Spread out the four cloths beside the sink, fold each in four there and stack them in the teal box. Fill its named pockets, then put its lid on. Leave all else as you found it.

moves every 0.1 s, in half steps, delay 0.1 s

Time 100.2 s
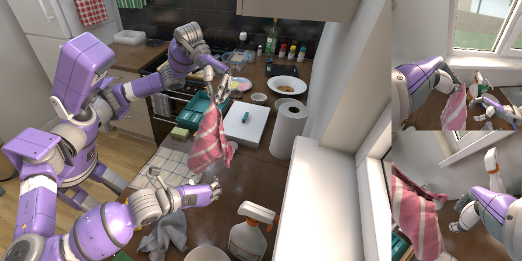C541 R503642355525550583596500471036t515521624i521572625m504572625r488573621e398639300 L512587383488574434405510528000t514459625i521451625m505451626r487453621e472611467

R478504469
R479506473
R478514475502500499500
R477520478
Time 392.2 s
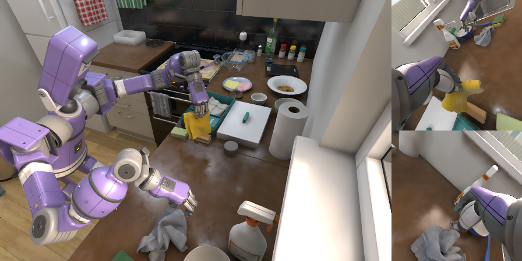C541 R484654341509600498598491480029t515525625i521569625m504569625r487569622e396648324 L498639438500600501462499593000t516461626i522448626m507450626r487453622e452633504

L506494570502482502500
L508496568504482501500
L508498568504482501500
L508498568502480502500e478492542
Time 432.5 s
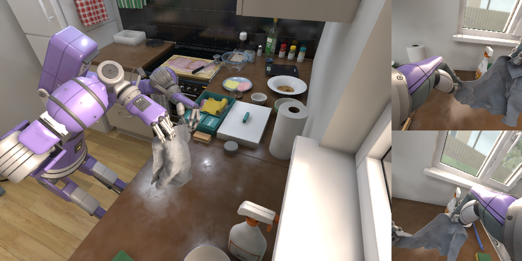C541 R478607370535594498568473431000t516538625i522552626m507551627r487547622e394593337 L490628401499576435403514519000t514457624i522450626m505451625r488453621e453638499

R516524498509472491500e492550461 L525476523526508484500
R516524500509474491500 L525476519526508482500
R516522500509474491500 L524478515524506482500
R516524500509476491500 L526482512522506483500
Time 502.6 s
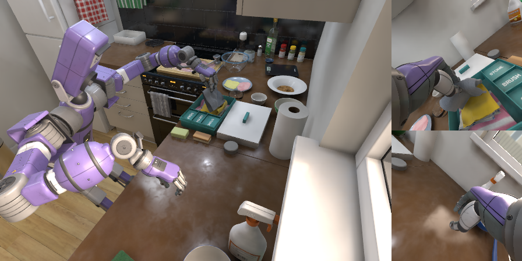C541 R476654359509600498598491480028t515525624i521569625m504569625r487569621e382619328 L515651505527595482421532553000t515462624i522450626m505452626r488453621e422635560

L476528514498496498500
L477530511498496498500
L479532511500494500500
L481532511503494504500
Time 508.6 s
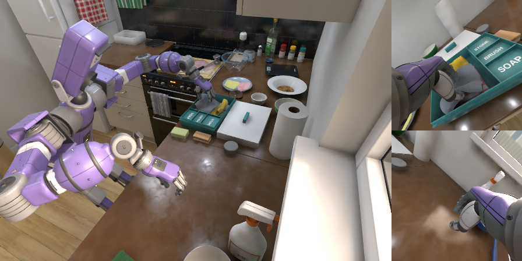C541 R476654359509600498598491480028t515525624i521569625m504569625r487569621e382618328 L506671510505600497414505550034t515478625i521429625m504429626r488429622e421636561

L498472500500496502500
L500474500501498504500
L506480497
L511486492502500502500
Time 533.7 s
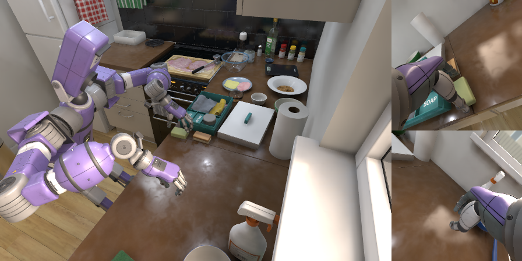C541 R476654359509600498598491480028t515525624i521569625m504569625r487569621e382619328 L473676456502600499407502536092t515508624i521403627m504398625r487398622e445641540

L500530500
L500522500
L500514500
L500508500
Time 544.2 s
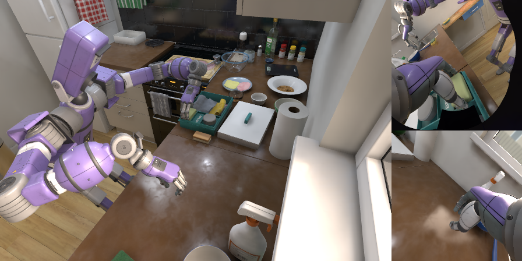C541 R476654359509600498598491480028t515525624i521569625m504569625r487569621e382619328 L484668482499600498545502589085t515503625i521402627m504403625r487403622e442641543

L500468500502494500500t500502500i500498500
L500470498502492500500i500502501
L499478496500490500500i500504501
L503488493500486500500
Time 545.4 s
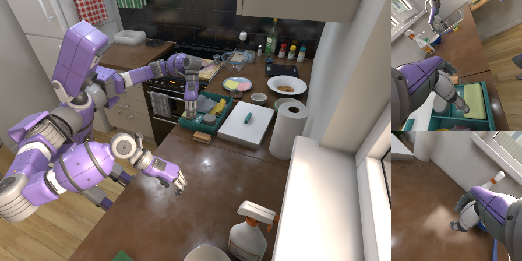C541 R476654359509600498598491480028t515525624i521569625m504569625r487569621e382619328 L488660471501600499503501600094t515508624i521398625m504398625r487398622e443638543

L515500462500464498500e505492493
L513500466500466498500e509492491
L514500468500466498500
L512498470500466498500
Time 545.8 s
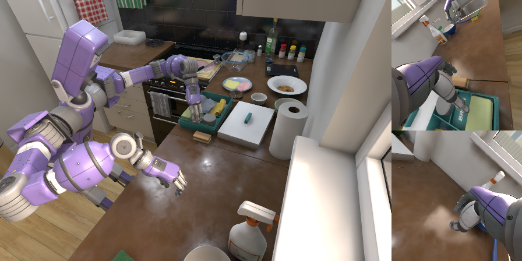C541 R476655359509600498598491480028t515525624i521569625m504569625r487569621e382619328 L492660462502600499474501596094t515508624i521398625m504398625r487398622e445637541

L512500472500466498500
L510504472500466498500
L512504470500464498500
L512506470502464498500
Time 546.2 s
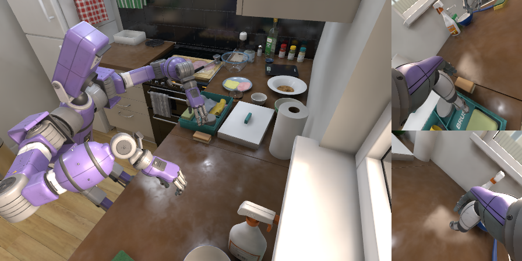C541 R476654359509600498598491480028t515525624i521569625m504569625r487569621e382619328 L494660457503600500453502588094t515508624i521398625m504398625r487398622e446636539

L512508470502464498500
L510508470500464498500
L510510474500466498500
L509512477502468500500
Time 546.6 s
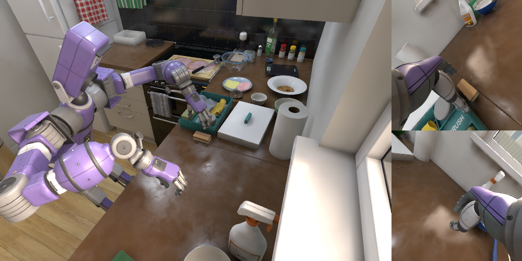C541 R476654359509600498598491480028t515525624i521569625m504569625r487569621e382619328 L497661450504600501431502572094t515508624i521398625m504398625r487398622e450635533

L507512481502472500500
L508514483502474498500e511494478
L506516487500478498500
L505520493500482500500
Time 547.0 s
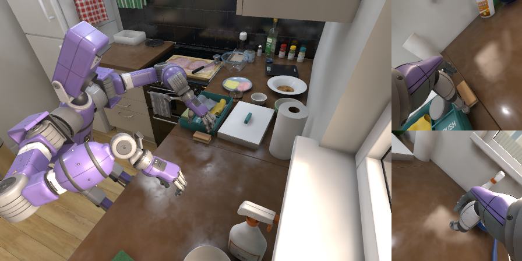C541 R476654359509600498598491480028t515525624i521569625m504569625r487569621e382619328 L499664446504600503417502555094t515508624i521398625m504398625r487398622e453635528

L506528497500486500500
L504534499500490500500
L502542500500494500500
L502544502
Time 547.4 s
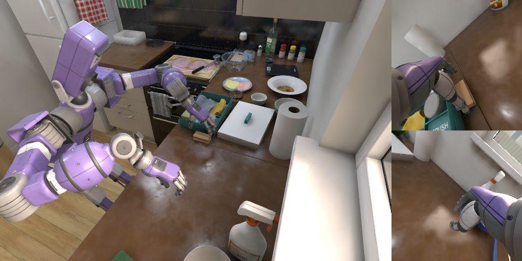C541 R476654359509600498598491480028t515525624i521569625m504569625r487569621e382619328 L500670445504600504411502546094t515508624i521398625m504398625r487398622e454637526

L500538502
L500532502
L500526502
L500518502
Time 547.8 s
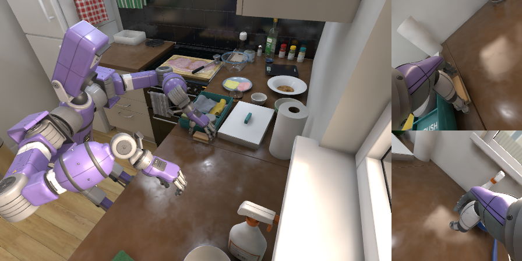C541 R476654359509600498598491480028t515525624i521569625m504569625r487569621e382619328 L500678445504600504411502545094t515508624i521398625m504398625r487398622e453641526

L500512502
hold
hold
L500500500
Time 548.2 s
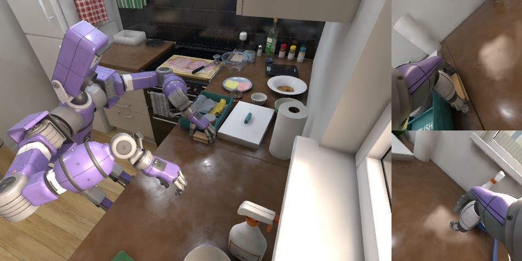C541 R476654359509600498598491480028t515525624i521569625m504569625r487569621e382619328 L500681446504600504411502545094t515508624i521398625m504398625r487398622e453642527

hold
Lt500497500i500503500m500502500r500502500
Lt500495500i500506500m500505500r500505500
hold
Lt500496500i500505500m500505500r500505500
Lt500495500i500505500m500505500r500505500
Lt500495500i500505500m500505500r500505500
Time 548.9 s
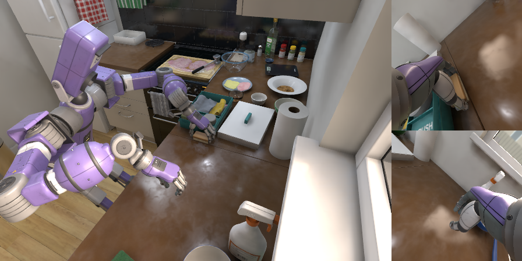C541 R476654359509600498598491480028t515525624i521569625m504569625r487569621e382619328 L500681446504600504411502545083t515502624i521405625m504403625r487403622e453642527

Lt500501500i501500500m500505500r500505500
Lt500496501i500502501m500501500r500506500
Lt500488501i500506501m500501500r500501500
Lt500479501i500510501m500502500r500501500
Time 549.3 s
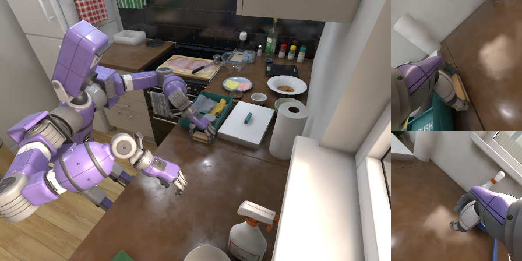C541 R476654359509600498598491480028t515525624i521569625m504569625r487569621e382619328 L500681446504600504411502545081t515503624i521407625m504407625r487408622e453642527

Lt500478501m500504500
Lt500480501i500511501
Li499511500
Lt500482500r501503500
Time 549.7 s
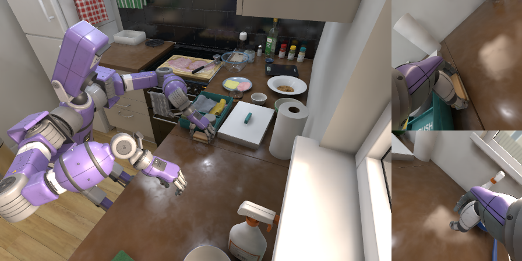C541 R476654359509600498598491480028t515525624i521569625m504569625r487569621e382619328 L500681446504600504411502545078t515500625i521407626m504407625r487407621e453642527

hold
hold
hold
L500494498
L500486498
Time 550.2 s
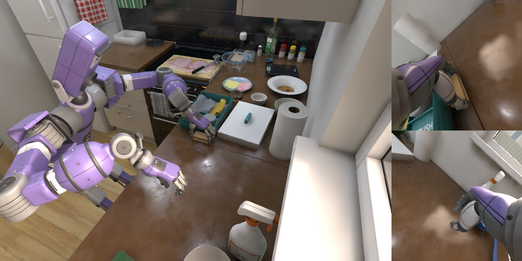C541 R476654359509600498598491480028t515525624i521569625m504569625r487569621e382619328 L500681446504600504411502545078t515500624i521407625m504407625r488407621e453642527

L499476496
L497470494
L497462496e505476493
L497456496500502500500
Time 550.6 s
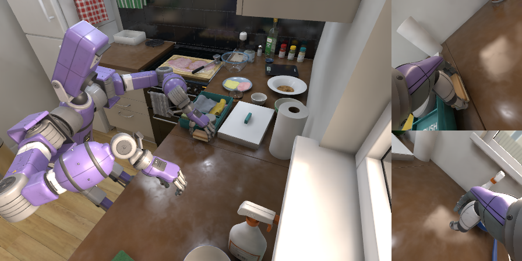C541 R476654359509600498598491480028t515525624i521569625m504569625r487569621e382619328 L500677445504600504411502545078t515500624i521407625m504407625r488407621e454641526

L498450498500508500500
L498450498500512500500
L498456500500516500500
L496468501500518500500
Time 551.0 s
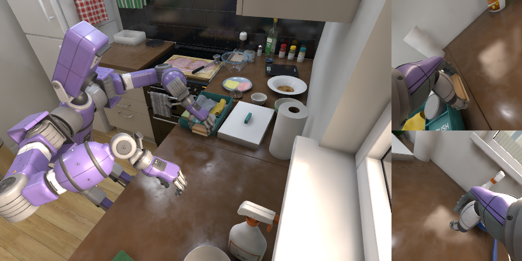C541 R476654359509600498598491480028t515525624i521569625m504569625r487569621e382619328 L499666444504600504413502549078t515500624i521407625m504407625r488407621e454636525

L496480503500518500500
L497490505500520500500
L497496508500522500500
L498498514500524500500t499481501i500511501r500503500
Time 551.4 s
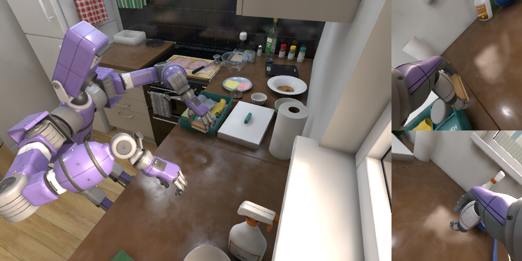C541 R476654359509600498598491480028t515525624i521569625m504569625r487569621e382619328 L499661445505600503421502561078t515500624i521407625m504407625r488407621e453634527

L497498519500524500500
L497496521500526500500
L497496523500530502500
L497498525500530502500e485498524
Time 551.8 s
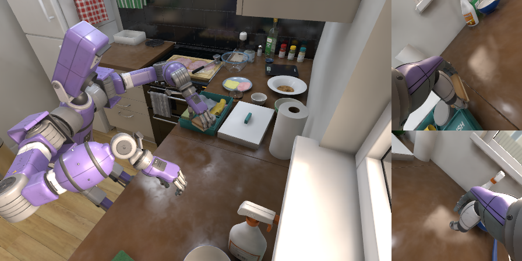C541 R476654359509600498598491480028t515525624i521569625m504569625r487569621e382619328 L498661448506600502434502575078t515500625i521407626m504407625r487407621e451635531

L498500527500530500500
L498498529500532500500
L496498531500534500500
L498498531500534500500
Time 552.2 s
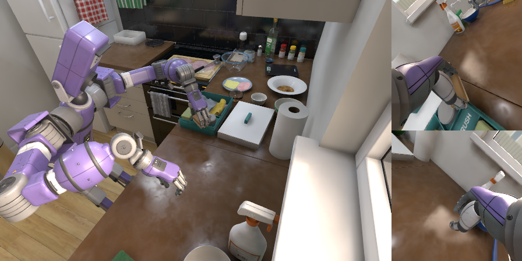C541 R476654359509600498598491480028t515525624i521569625m504569625r487569621e382619328 L497660454506600501453502588078t515500625i521407626m504407625r487407621e448635536

L498498531500534500500
L496500531500534500500
L498500529500532500500
L498500529500532500500
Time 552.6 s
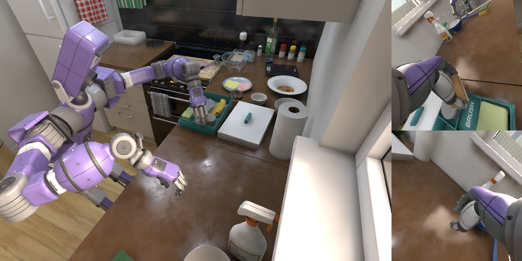C541 R476654359509600498598491480028t515525624i521569625m504569625r487569621e382619328 L497660461506600499477502597078t515500625i521407626m504407625r487407621e446637538

L497500525502532500500
L497500525502532502500
L499500522500534502500
L499500524500534500500
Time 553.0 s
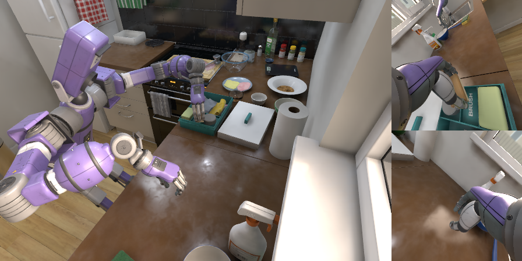C541 R476654359509600498598491480028t515525624i521569625m504569625r487569621e382619328 L496660467505600498504502600078t515500625i521407626m504407625r487407621e447638537

L497500525500536500500e508494489
L497502523500538500500e506492489
L499502520502534500500e510496484
L499504518502530500500
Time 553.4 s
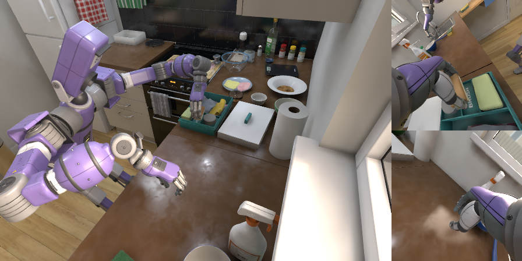C541 R476654359509600498598491480028t515525624i521569625m504569625r487569621e382619328 L496660471504600496528502596078t515500625i521407626m504407625r487407621e448637535

L500504514500522500500
L499506508500512500500
L499512504
L500516502502502500500
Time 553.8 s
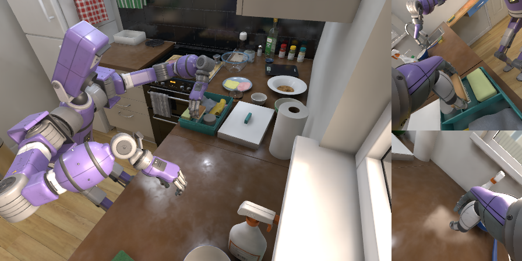C541 R476654359509600498598491480028t515525624i521569625m504569625r487569621e382619328 L496661475504600496543502590078t515500625i521407626m504407625r487407621e450638533

L500518500
L500514500
L500508500
hold
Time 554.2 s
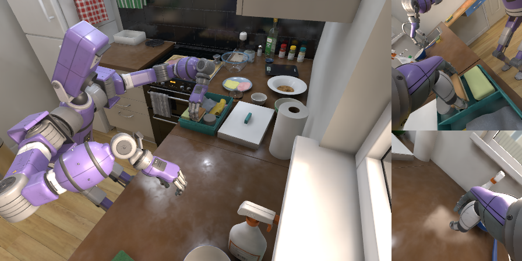C541 R476654359509600498598491480028t515525624i521569625m504569625r487569621e382619328 L496665475504600497544501590078t515500625i521407626m504407625r487407621e450639533

hold
hold
L500502502
L501504504498500500500
L501506504
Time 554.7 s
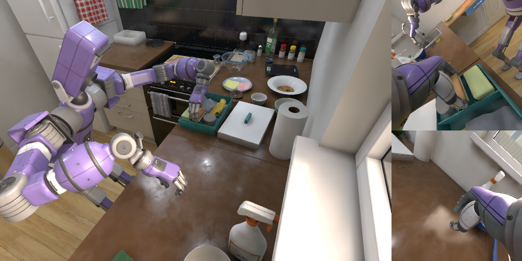C541 R476654359509600498598491480028t515525624i521569625m504569625r487569621e382619328 L496665475504600496544501590078t515500625i521407626m504407625r487407621e449639534

L501506504
L500508502t500482500r499504501
L500510500
L500510500
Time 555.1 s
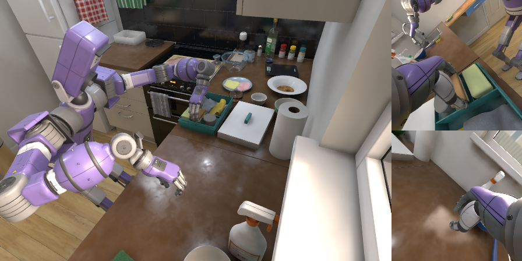C541 R476654359509600498598491480028t515525624i521569625m504569625r487569621e382619328 L496667476504600496544502590078t515500625i521407626m504407625r487407622e449640534

L500508500r500502500
L500506500
L500504500
hold
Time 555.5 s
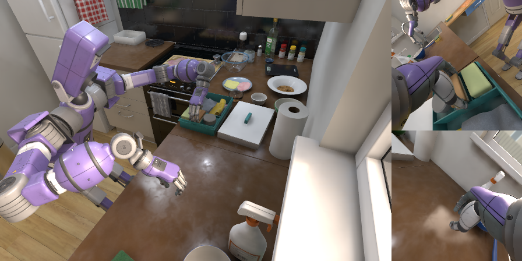C541 R476654359509600498598491480028t515525624i521569625m504569625r487569621e382619328 L496669476504600496544502590078t515500624i521407626m504407625r487407622e449641534

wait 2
Lt500491501i500505501m500502500r500501500
Lt500501500i500501500m500501500r500500501
Li500499500m500499500r500499500
Lt500501500i500498500m500498500r500498500
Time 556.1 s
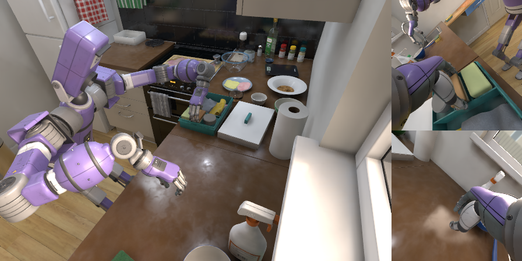C541 R476654359509600498598491480028t515525624i521569625m504569625r487569621e382619328 L496669476504600496544502590080t515502624i521407626m504406625r487406622e449641534

Lt500501500i500497500m500497500r500497500
Lt500502500i500497500m500497500r500497500
Lt500502500m500497500r500496500
L500502500i500498500
Lt500501500r501498500
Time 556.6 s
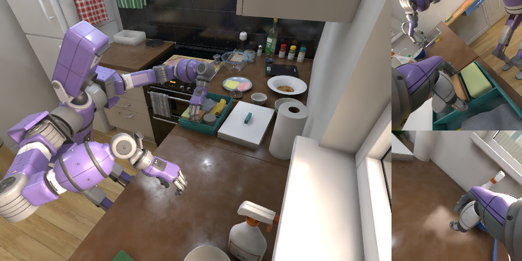C541 R476654359509600498598491480028t515525624i521569625m504569625r487569621e382619328 L496669476504600496544502590087t515504624i521403626m504403625r487402622e449641534

Lm500499500
hold
hold
L500490500500498502500
L500480500500496502500
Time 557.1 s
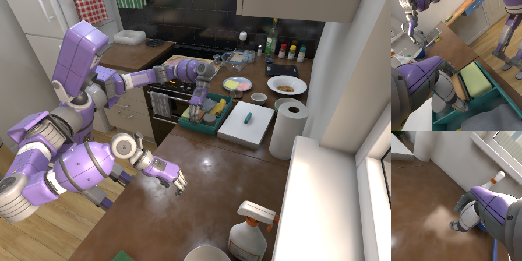C541 R476654359509600498598491480028t515525624i521569625m504569625r487569621e382619328 L496669476504600496544502590089t515505624i521402626m504401625r488400622e449641535

L500470498502494500500
L500466498502490502500
L502466500502486502500
L502474500500484502500
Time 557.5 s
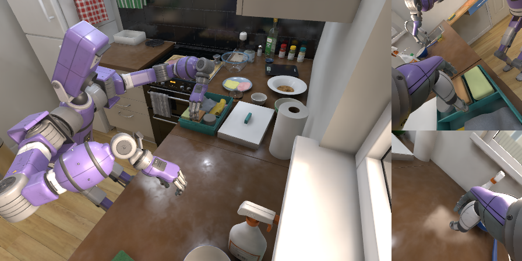C541 R476654359509600498598491480028t515525624i521569625m504569625r487569621e382619328 L496663475503600497540502592089t515505624i521402626m504401625r488400622e449639534

L500484500500488502500
hold
hold
hold
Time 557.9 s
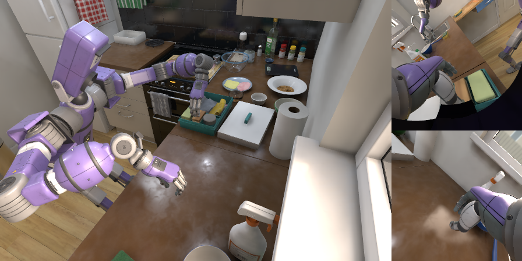C541 R476654359509600498598491480028t515525624i521569625m504569625r487569621e382619328 L496660475502600498532501595089t515505624i521402626m504401625r488400622e449637535

L502494498500486500500t500494500i500505500m500505500r500504500e495492509
L504486497500474502500t500488500i500510500m500511500r500510500
L504482497500468502500t500488500i500511500m500512500r500511500
L504484497500464502500t500488500i500510500m500512500r500511500
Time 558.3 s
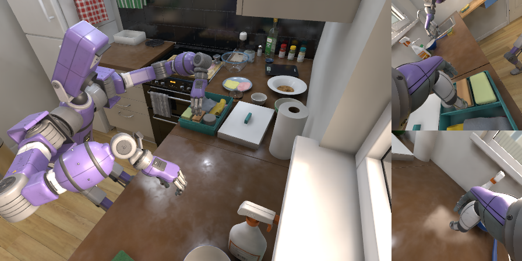C541 R476654359509600498598491480028t515525624i521569625m504569625r487569621e382619328 L496658475501600498520501598073t515497624i521409626m504409626r488407622e448636536

L506488497500462502500t500488500i500511500m500512500r500511500
L506490497498462502500t500489500i500511500m500512500r500511500
L506490497498462500500t500490500i500511500m500505500r500512500
L504492497500464500500t500498500i500505500m500506500r500505500
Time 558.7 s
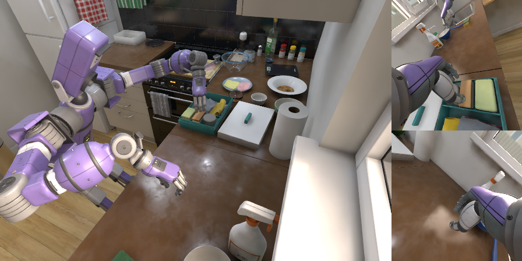C541 R476654359509600498598491480028t515525624i521569625m504569625r487569621e382619328 L497655474500600498491502600045t515483624i521422626m504424626r488421622e445635540

L504492497500466500500t500498500i500504500r500504500e484490518
L504492497500466500500m500501500
L502492498500466500500t501493499i500506499m500502499
L502494498500466500500t500499500i500501500m500501500
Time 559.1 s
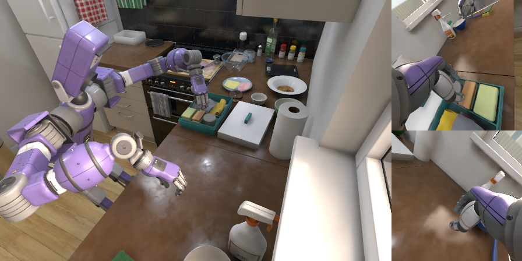C541 R476654359509600498598491480028t515525624i521569625m504569625r487569621e382619328 L498653474501600499466502594038t515480624i521428626m504427626r488427622e442634543

L504492499500466500500t500499500i500499500m500501500
L504492499500466500500
L504494499500466500500
L504494497500468500500
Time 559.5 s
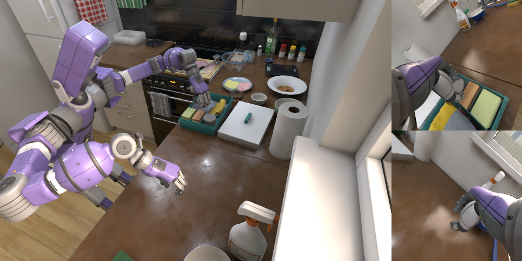C541 R476654359509600498598491480028t515525624i521569625m504569625r487569621e382619328 L499652474501600499443501582035t515478624i521428626m504428625r488427622e441633545

L504494497500466500500
L502496498500466500500
L502496500500468500500
L502498500500472500500
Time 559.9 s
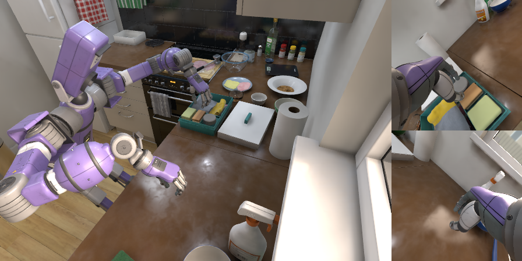C541 R476654359509600498598491480028t515525624i521569625m504569625r487569621e382619328 L500651473501600499424501565035t515478624i521428626m504428625r488427622e441632545

L502498498500476500500
L502500498500480500500
L502500500500486500500e500492500
L500500500500490500500
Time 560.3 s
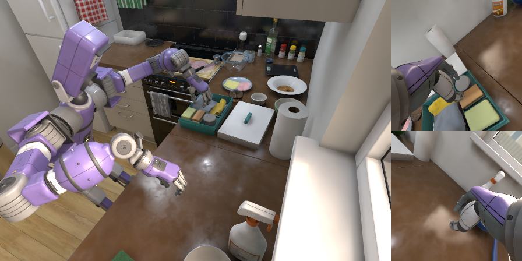C541 R476654359509600498598491480028t515525624i521569625m504569625r487569621e382619328 L500651473501600499414502551035t515478624i521428626m504428625r488427622e441631545

hold
L500500500
hold
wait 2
B503504500
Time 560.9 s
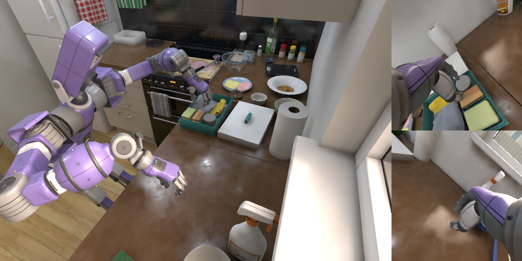C541 R476654359509600498598491480028t515525624i521569625m504569625r487569621e382619328 L500650473501600499413502549035t515478624i521428626m504428625r488427622e441630545

B509512500
B515521500
B520527500
B522530500
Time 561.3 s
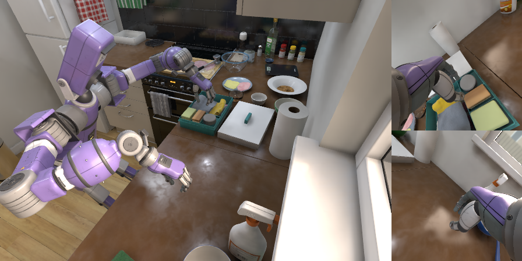C541 R483654365509600498598491480028t515525624i521569625m504569625r487569621e389619334 L508650479501600499413502549035t515478624i521428626m504428625r488427622e449630550

B522529500
B520526500
B515520500
B509512500
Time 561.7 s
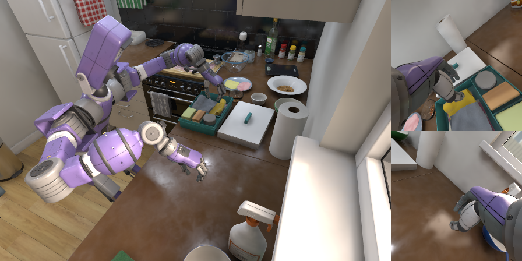C541 R494654373509600498598491480028t515525624i521569625m504569625r487569621e399619341 L519651487501600499413501549035t515478624i521428626m504428625r488427622e458630557

hold
hold
hold
hold
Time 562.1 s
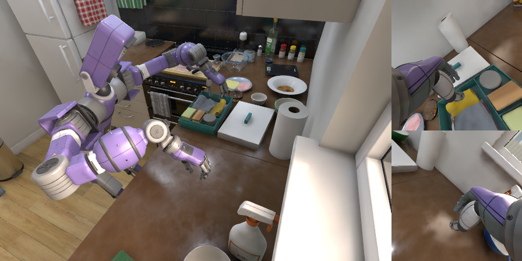C541 R496654374509600498597491480028t515525624i521569625m504569625r487569621e402619343 L520650488501600499413502549035t515478624i521428626m504428625r488427622e461630560

hold
hold
hold
L507500495
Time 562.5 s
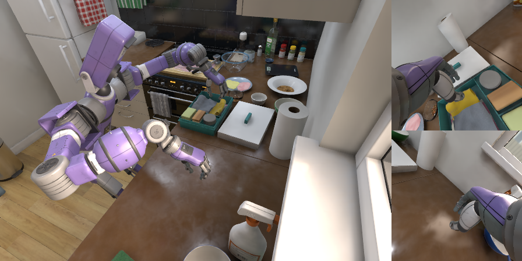C541 R496654374509600498598491480028t515525624i521569625m504569625r487569621e402619343 L520650488501600499413501549035t515478624i521428626m504428625r488427622e461630559

L515502492
L524504486
L534506483
L539508478
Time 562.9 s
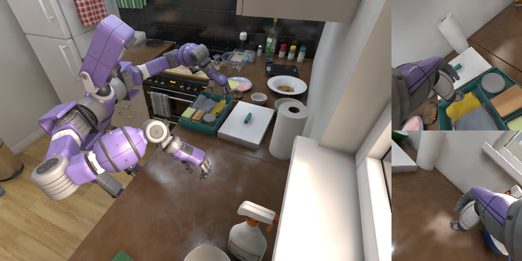C541 R496654374509600498598491480028t515525624i521569625m504569625r487569621e402619343 L524651486501600499413501549035t515478624i521428626m504428625r488427622e463630557

L543510478
L547512477
L547512477
L547512477
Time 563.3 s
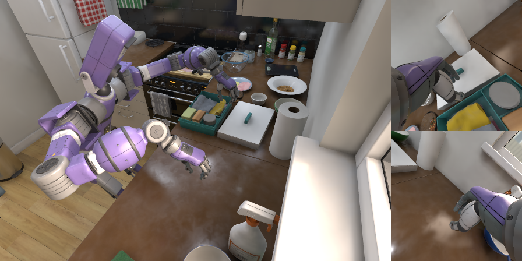C541 R496654374509600498598491480028t515525624i521569625m504569625r487569621e402619343 L534653481501600499413501549035t515478624i521428626m504428625r488427622e469631550

L547514477
L549514477
L549514477e517498461
L553516476e518498455
